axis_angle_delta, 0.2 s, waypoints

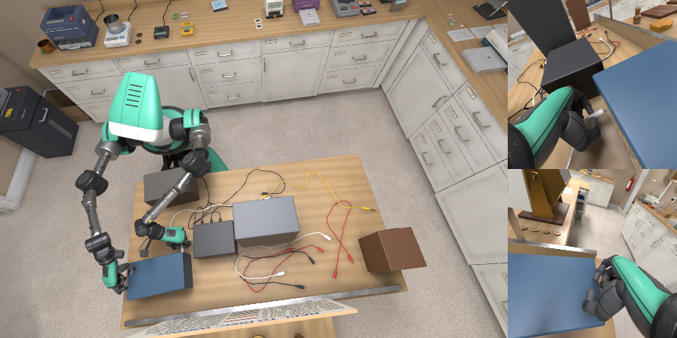R 796 -67 113, 13 33 -94, 94 -34 1, 9, tips 19 30 104, 18 64 105, 7 43 72, -10 41 64, -21 40 58. L 684 111 31, 32 2 -95, 6 -100 0, 0, tips 19 -36 106, 18 -57 108, 6 -45 62, -10 -43 56, -22 -42 51. Base. Camera 841 479 1110, -43 0 -90, 11 99 -5

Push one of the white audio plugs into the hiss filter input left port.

right position: 0.4 -0.1 -1.3; rotation: -0.39 0.90 -0.17 0.6; gripper: 1.3; thumb: -0.2 -0.2 0.3; index: -0.1 0.3 0.2; middle: 0.0 0.0 0.0; ring: 0.0 0.0 0.0; little: 0.0 0.0 0.0
left position: 0.9 0.0 -0.2; rotation: 0.00 0.01 1.00 1.0; gripper: 0.0; thumb: 0.2 -2.2 -1.5; index: 0.6 2.3 -1.8; middle: 0.0 0.0 0.0; ring: 0.0 0.0 0.0; little: 0.0 0.0 0.0
base: 0.0 0.0 0.0
